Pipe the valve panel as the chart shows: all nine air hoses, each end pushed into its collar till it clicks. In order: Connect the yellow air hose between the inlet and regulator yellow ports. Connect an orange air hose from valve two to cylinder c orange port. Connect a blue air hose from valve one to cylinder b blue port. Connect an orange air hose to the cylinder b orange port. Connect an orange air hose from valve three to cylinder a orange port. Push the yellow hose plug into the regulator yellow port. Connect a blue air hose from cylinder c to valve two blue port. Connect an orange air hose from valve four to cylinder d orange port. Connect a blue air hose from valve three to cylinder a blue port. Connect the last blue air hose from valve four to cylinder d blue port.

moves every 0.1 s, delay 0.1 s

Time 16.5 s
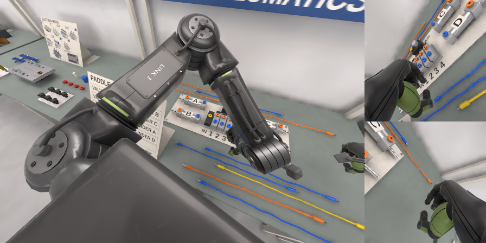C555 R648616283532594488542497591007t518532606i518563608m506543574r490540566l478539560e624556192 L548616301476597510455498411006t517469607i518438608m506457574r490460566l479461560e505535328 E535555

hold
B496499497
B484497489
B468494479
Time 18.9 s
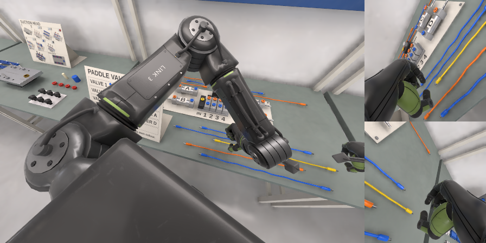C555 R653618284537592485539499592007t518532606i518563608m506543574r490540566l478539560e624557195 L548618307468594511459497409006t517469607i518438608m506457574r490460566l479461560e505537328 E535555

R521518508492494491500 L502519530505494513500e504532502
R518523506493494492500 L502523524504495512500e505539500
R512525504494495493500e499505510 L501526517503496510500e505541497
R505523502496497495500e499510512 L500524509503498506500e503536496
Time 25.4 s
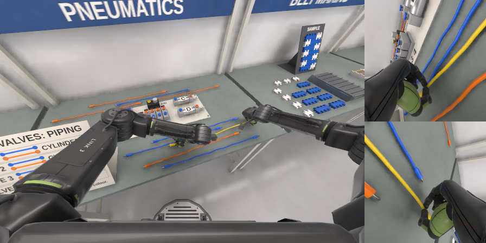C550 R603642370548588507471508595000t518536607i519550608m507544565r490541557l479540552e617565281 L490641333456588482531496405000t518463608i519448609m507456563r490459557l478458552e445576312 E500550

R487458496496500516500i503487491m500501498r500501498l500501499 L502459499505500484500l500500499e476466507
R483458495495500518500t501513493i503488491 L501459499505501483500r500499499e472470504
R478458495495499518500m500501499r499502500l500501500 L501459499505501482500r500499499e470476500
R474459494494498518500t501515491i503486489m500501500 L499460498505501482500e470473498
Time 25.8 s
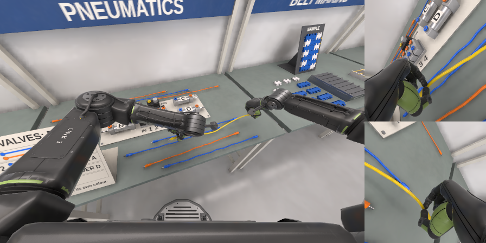C550 R595625368524597502468506595000t518535607i519551608m507545562r490542556l478541551e620558277 L492625333479597490529497404000t518463608i519448609m507455563r490458556l478458551e433563314 E500550

R470459493494497518500t501513493i503488491 L497461498505502482500e469472496
R466462492494496518500t501515491i503486489 L497463497505503483500
R462464492494495517500t501514492i503487490 L496464495505504483500r500499500
R459467492494494516500 L494467495504504484500
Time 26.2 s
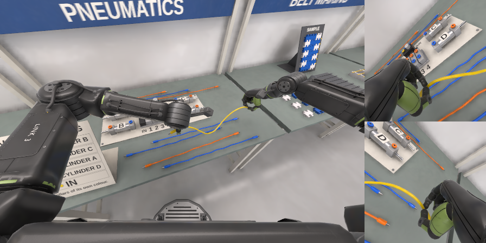C550 R580610365499600494461505592000t518535607i519550608m507545563r490543556l478542551e621555277 L492609333505600499524498403000t518463608i519448609m507455563r490457556l478458551e419555312 E500550

R457469491494493514500t501515492i503486490 L492470495503505485500
R455472491494493513500 L491473494503505486500
R453475491494493512500t501516491i503485489 L490476494503505487500
R453479491494492511500t501514493i503487491e488497516 L490479494502505488500
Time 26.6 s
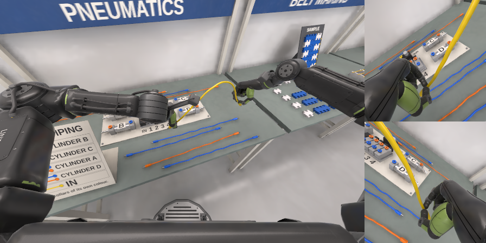C550 R561598362480597485451504587000t518535607i519550608m507545563r490543556l478542551e618554282 L490598331526597503516499401000t518463608i519448609m507455563r490457556l478458551e405554305 E500550

R452481490494492510500t501513493i503488491e486498518 L489481493501506489500
R453483490494492509500e484499519 L488484492501506490500
R456486491495492508500e484498518 L488487493501506491500
R462489493496493506500e485500516 L490489494500505493500
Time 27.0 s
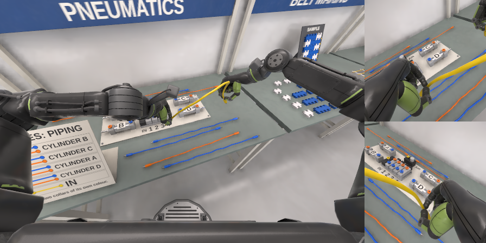C550 R543591358471592475441503581000t518535607i519550608m507545563r490543556l478542551e613552288 L487591329538592502508499400000t518463608i519448609m507455563r490457556l478458551e395553299 E500550

R470491494497495504500 L492491495500504495500
R479495495498497503500 L495495496500503496500
L498498497500501498500
R498499498
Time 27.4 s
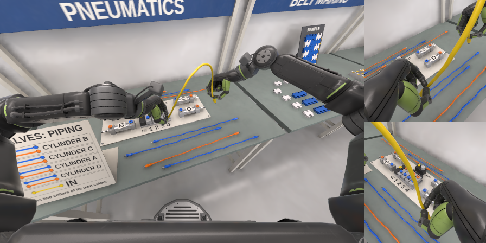C550 R532588356468590470436503577000t518535607i519550608m507545563r490543556l478542551e609553293 L484588327545589500503498400000t518463608i519448609m507455563r490457556l478458551e388555292 E500550

hold
hold
hold
hold
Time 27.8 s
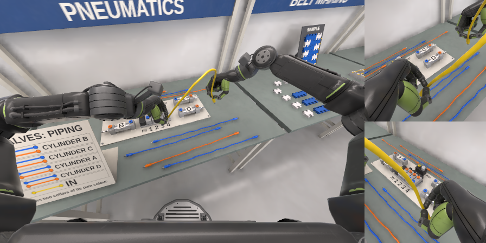C550 R532588356467590470436503577000t518535607i519550608m507545563r490543556l478542551e608553293 L484588327545589500503499400000t518463608i519448609m507455563r490457556l478458551e387555292 E500550

R500499499
R501499499 L499499498
hold
hold
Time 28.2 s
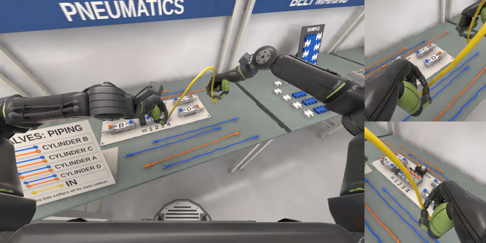C550 R532588356467590470436503577000t518535607i519550608m507545563r490543556l478542551e608553293 L484588327545589500503499400000t518463608i519448609m507455563r490457556l478458551e387555291 E500550

hold
hold
B501501499
B507506498
B516514495
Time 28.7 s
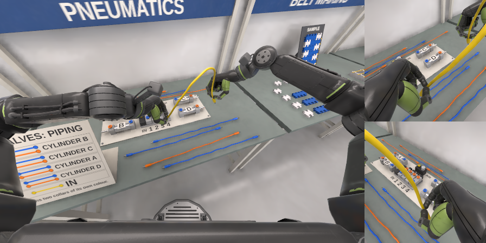C550 R532588357467590470436503577000t518535607i519550608m507545563r490543556l478542551e608553293 L484588327545589500503499400000t518463608i519448609m507455563r490457556l478458551e387555292 E500550

B526522493
B535528490
B543534488
B548538487
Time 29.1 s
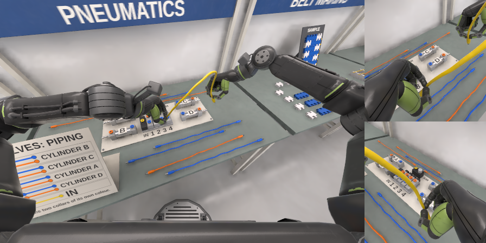C550 R531588357467590470436502577000t518535607i519550608m507545563r490543556l478542551e607553295 L483588328545589501503499400000t518463608i519448609m507455563r490457556l478458551e385555293 E500550

B550541486
B550541486
B549540486
B546537487
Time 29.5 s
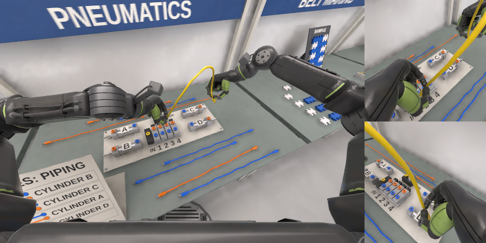C550 R532588356467590470436503577000t518535607i519550608m507545563r490543556l478542551e607553295 L484588327545589500503498400000t518463608i519448609m507455563r490457556l478458551e385555294 E500550

B541533488
B534527490
B525520493
B515513496
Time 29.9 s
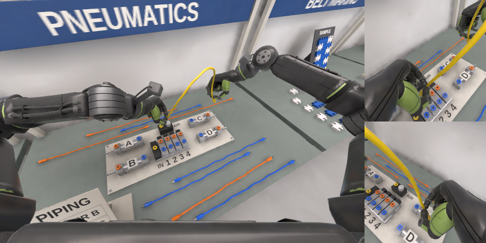C551 R532588356468590469436503577000t518535607i519550608m507545563r490543556l478542551e609553292 L484588326545589500503498400000t518463608i519448609m507455563r490457556l478458551e387555291 E500550

hold
hold
hold
hold
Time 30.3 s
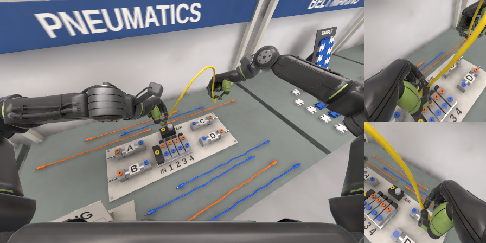C550 R532588356467590470436502577000t518535607i519550608m507545563r490543556l478542551e609553292 L484588326545589500503499400000t518463608i519448609m507455563r490457556l478458551e387555291 E500550

hold
hold
hold
hold
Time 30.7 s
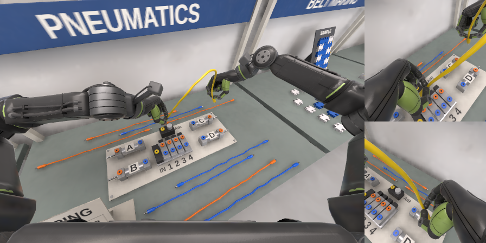C550 R532588357467590470436503577000t518535607i519550608m507545563r490543556l478542551e608553293 L484588327545589500503498400000t518463608i519448609m507455563r490457556l478458551e387555291 E500550

hold
hold
hold
Li506523480
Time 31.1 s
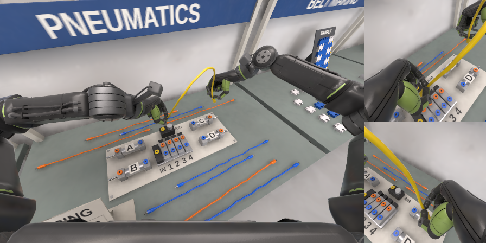C550 R532588356467590470436503577000t518535607i519550608m507545563r490543556l478542551e608553293 L484588327545589500503499400000t518463608i519448609m507455563r490457556l478458551e387555292 E500550

R496500499500499500500 L499500499
R487501496499498501500 L497501497500502498500
R477502494498496503500 L494503495500503496500
R468504493497494504500 L491505494500504495500
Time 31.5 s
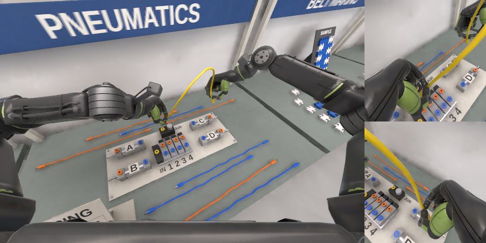C550 R529589356467589468434503575000t518535607i519550608m507545563r490543556l478542551e606554295 L483589326547588499502498400000t518463608i519448609m507455563r490457556l478458551e384556289 E500550

R462506492496493504500 L489507493500505494500
R456507492496492505500 L488508492500506493500
R453508491495491506500e470511520 L487509492500506492500
R452509491495491506500e467509520 L488510492500507492500
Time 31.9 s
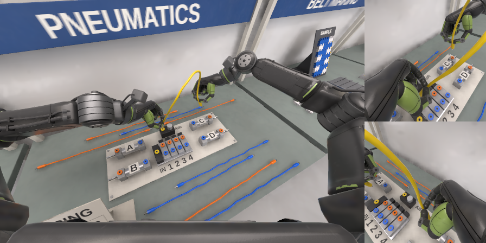C550 R512592353465584459426502567000t518535607i519550608m507545563r490543556l478542551e596558303 L479592324554584496494499400000t518463608i519448609m507455563r490457556l478458551e376560277 E500550

R452510491494491506500 L489511491499507492500
R452511491494491506500 L489511491499507491500
R452512492493491506500 L489512492499507490500
R454514493492490506500 L490514492499507490500
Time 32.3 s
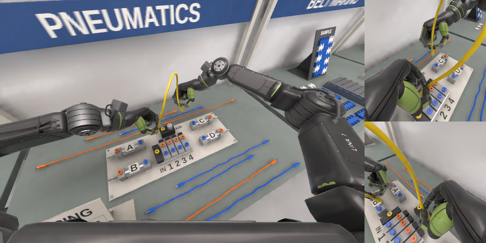C550 R491596349465577447417501556000t518535607i519550608m507545563r490543556l478542551e579564310 L474597320563576488483499401000t518463608i519448609m507455563r490457556l478458551e371561265 E500550

R457516495492490506500 L491515493498507490500
R464519497493491506500e448515506 L494517494498507490500
R474520499494493505500t501516491i503486489 L497518495499506492500
R488520501495496503500t502518489i504484487 L500518497499504495500
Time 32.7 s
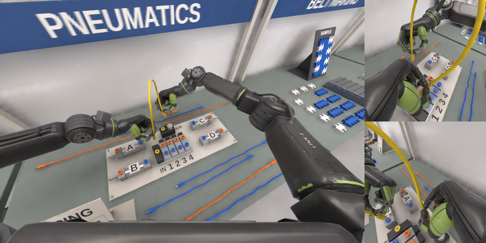C550 R475603348467568434411500545000t518535607i519550608m507545563r490543556l478542551e563570313 L471603318571567480474500404000t518463608i519448609m507455563r490457556l478458551e369562259 E500550

R497516501497498502500 L502515498499502497500
R501508500t501516491i503485489 L503508498
Rt501513493i503488492
hold
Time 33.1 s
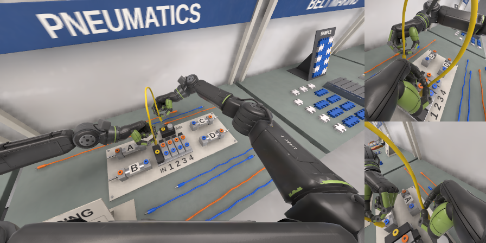C550 R472610348468563430409499541000t518535607i519550608m507545563r490543556l478542551e553574313 L471610317574563477470500405000t518463608i519448609m507455563r490457556l478458551e369564259 E500550

hold
hold
hold
R502498500 L503498499
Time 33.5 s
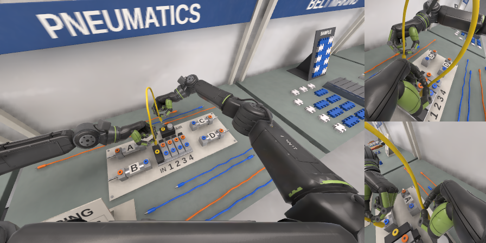C550 R472610348468563430409499541000t518535607i519550608m507545563r490543556l478542551e553574313 L471610317574563477470500405000t518463608i519448609m507455563r490457556l478458551e369564259 E500550

hold
R502498499
hold
hold
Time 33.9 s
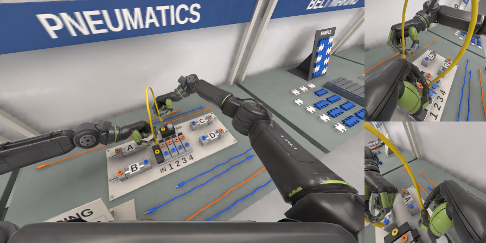C550 R472610349468563430409499541000t518535607i519550608m507545563r490543556l478542551e553574313 L472609317574563477470500405000t518463608i519448609m507455563r490457556l478458551e369564260 E500550

R501507498501500501500 L500507499499500499500
R502515498501500503500 L499515499497500499500
R502519498501500504500 L499519499497500499500
R501518499501500503500 L499518499497500499500
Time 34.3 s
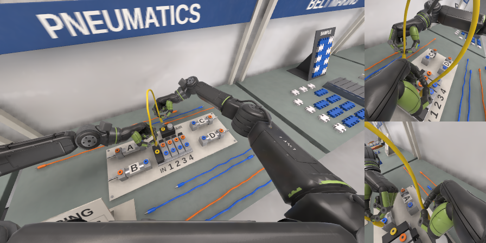C550 R472614349466563430409496541000t518535607i519550608m507545563r490543556l478542551e552578312 L471614317575561475470498405000t518463608i519448609m507455563r490457556l478458551e370566260 E500550

R501518498502500503500 L499518498497499499500
R501517498 L499517498498499499500
R502511498501500501500 L500511499
hold
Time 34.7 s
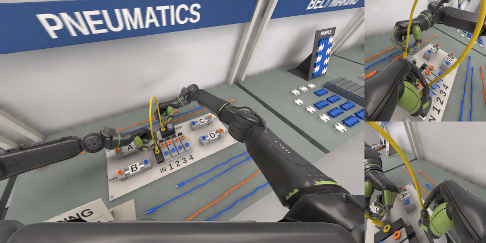C550 R472622349464563431409493541000t518535607i519550608m507545563r490543556l478542551e550582310 L470622317576559473470495405000t518463608i519448609m507455563r490457556l478458551e370569260 E500550

hold
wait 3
R501498498
hold
hold
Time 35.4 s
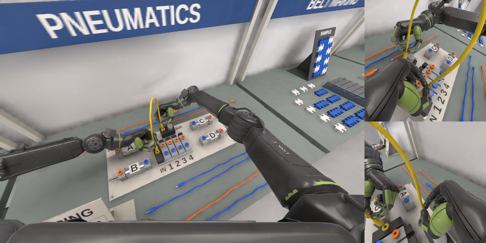C550 R472622348464563432409492541000t518535607i519550608m507545563r490543556l478542551e550582310 L470622317576559473471495405000t518463608i519448609m507455563r490457556l478458551e370569261 E500550

R501501498500500501500 L501500498500501500500
R500503498 L501502498
R500504498 L502504498
R501504499 L502505499
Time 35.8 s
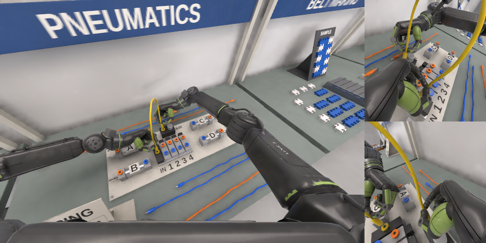C550 R472624348463563432409492541000t518535607i519550608m507545563r490543556l478542551e549583310 L470623317576559473470495405000t518463608i519448609m507455563r490457556l478458551e371570261 E500550

R501505499 L501507499
R501506498 L501508499
R501504498 L501506499
R502502499500500500500t501515492i503487490 L501503499
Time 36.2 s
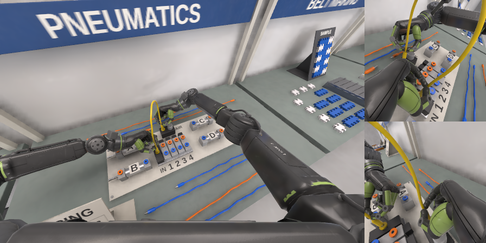C550 R472626349463563431409491541000t518535607i519550608m507545563r490543556l478542551e547583310 L470626317576559473470495405000t518463608i519448609m507455563r490457556l478458551e371572261 E500550

Rt501517490i503485488
Rt502519489i504483487
R501501499501500500500t502522486i505480484 L501502499500500501500
R503503499506501497500t503524484i505479482 L500503499501501506500
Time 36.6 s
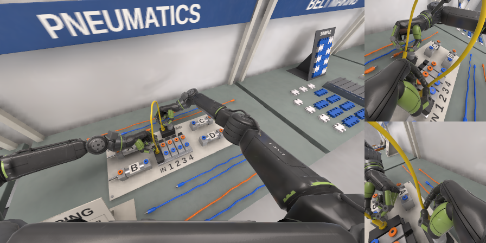C550 R472626349463563432409491541000t518535607i519550608m507545563r490543556l478542551e547583310 L470626317576559473470495405000t518463608i519448609m507455563r490457556l478458551e371572261 E500550

R504506500511501495500t503525483i506478481 L500505499503501512500e501487511
R504507500513501494500e522496502 L501507499504501515500e502488512
R503507500513501494500 L501509499504501514500e503497509
R502509499509501496500 L500511499503500510500e502502505
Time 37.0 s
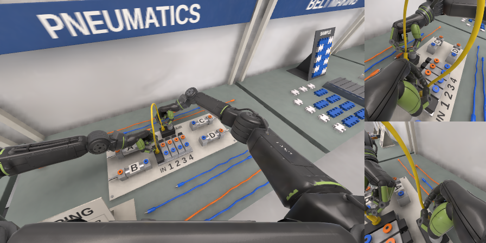C550 R472628350468576444409492541000t518536606i519550608m507545563r490543556l478542551e555582311 L469628318564573476469495405000t518463607i519448609m507455563r490457556l478458551e371568266 E500550

R502511499 L499511499e502503503
R502511500 Le501503501
L499509499t503474481
hold
